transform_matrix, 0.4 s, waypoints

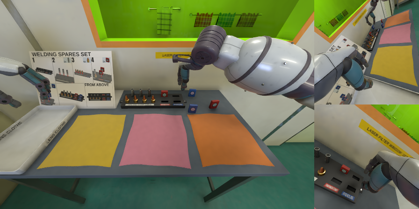R 776 -135 117, 9 1 -100, 100 1 9, 28, tips 21 34 153, 30 82 154, 6 82 154. L 567 446 182, 0 0 -100, -66 75 0, 50, tips 21 -23 153, 30 -93 155, 5 -93 154. Base. Head 0 40. Camera 274 -1 400, 77 0 -64, 0 -100 0
right matrix: -0.015 0.996 0.088 0.776 1.000 0.015 0.005 -0.135 0.004 0.088 -0.996 0.117; gripper: 0.028; thumb: 0.021 0.034 0.153; index: 0.030 0.082 0.154; middle: 0.006 0.082 0.154
left matrix: -0.751 -0.661 -0.002 0.567 -0.661 0.751 -0.001 0.446 0.002 0.001 -1.000 0.182; gripper: 0.050; thumb: 0.021 -0.023 0.153; index: 0.030 -0.093 0.155; middle: 0.005 -0.093 0.154
base: 0.000 0.000 0.000
head: 0.002 0.700

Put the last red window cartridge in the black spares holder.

right matrix: -0.044 0.996 0.084 0.725 0.999 0.044 0.006 -0.294 0.002 0.084 -0.996 0.110; thumb: 0.021 0.033 0.153; middle: 0.006 0.083 0.154
left matrix: -0.751 -0.661 -0.003 0.567 -0.661 0.751 0.000 0.447 0.002 0.003 -1.000 0.182
